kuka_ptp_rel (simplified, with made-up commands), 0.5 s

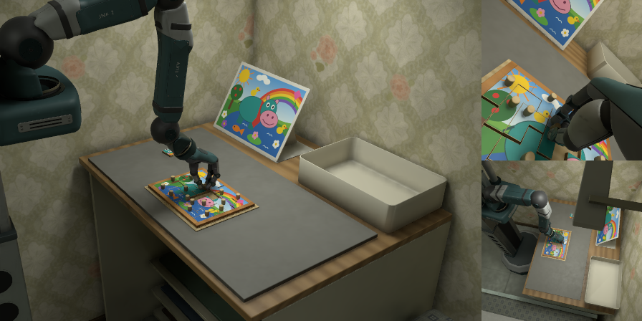R joints 1 68 120 -48 0, 492 11 42, 3 0 -100, 100 -2 3, 3, tips 15 36 124, 21 57 126, 4 52 126. Torso joints 808. Camera -152 -1271 850, 46 77 -45, 86 -50 2

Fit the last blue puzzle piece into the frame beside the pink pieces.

PTP_REL {A1 -0.04, A2 -0.25, A3 0.60, A4 -1.12, A5 -0.10}
GRIP(16.8)
SET_thumb({thumb_x -0.7, thumb_y -15.1, thumb_z 1.1})
SET_index({index_x 0.9, index_y 13.7, index_z 1.5})
SET_middle({middle_x -0.3, middle_y 12.1, middle_z 0.6})
